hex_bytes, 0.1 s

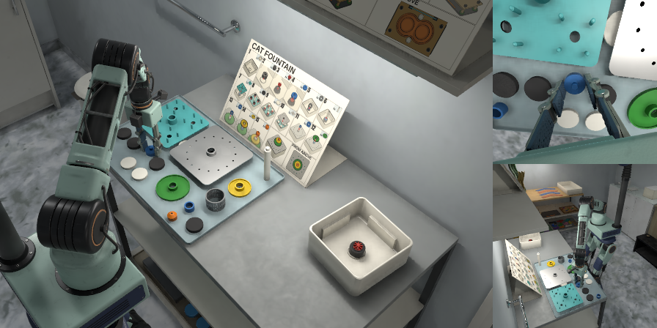R -317 1177 1213, 1 100 0, 90 -1 -43, 39. Base. Camera 1205, -1 72 69, 100 1 0

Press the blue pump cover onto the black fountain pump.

800800800800800800CB1800800800
